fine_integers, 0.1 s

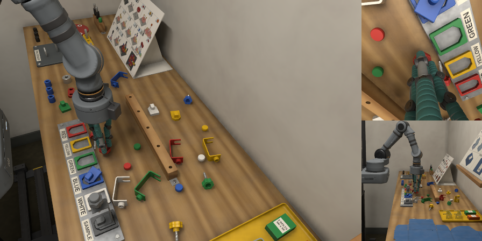R 379 45 47, 0 0 -100, -98 -22 0, 17. Base. Camera 318 -529 672, 36 63 -69, 89 -46 4
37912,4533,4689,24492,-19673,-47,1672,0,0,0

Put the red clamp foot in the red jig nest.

36519,7337,5889,20396,-23901,-46,0,4,-2,-1
